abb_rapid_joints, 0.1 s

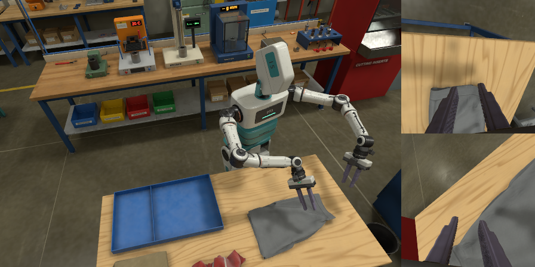R joints 90 25 -100 92 -137 69 -40, 656 -101 167, 71 -4 -70, -62 -52 -59, 37. L joints 95 37 -101 66 109 -61 111, 651 193 169, 27 -36 -89, 96 0 29, 37. Torso joints 404. Base. Camera 975 -870 1386, -64 31 -70, 47 88 -4
T_ROB_R: MoveAbsJ [89.5,24.9,-100.1,91.8,-136.7,69.0,-39.9], vmax, fine, tool0;
T_ROB_R: g_MoveTo 37.4;
T_ROB_L: MoveAbsJ [94.9,36.8,-100.7,65.9,109.4,-60.5,111.4], vmax, fine, tool0;
T_ROB_L: g_MoveTo 36.6;
Set_torso [403.7];
Set_base [0.0,0.0,0.0];

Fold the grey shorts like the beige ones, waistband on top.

T_ROB_R: MoveAbsJ [90.2,22.8,-101.0,92.3,-136.7,70.3,-41.8], vmax, fine, tool0;
T_ROB_L: MoveAbsJ [95.1,34.3,-100.6,65.0,106.9,-60.6,105.7], vmax, fine, tool0;
Set_base [0.0,-0.1,0.0];
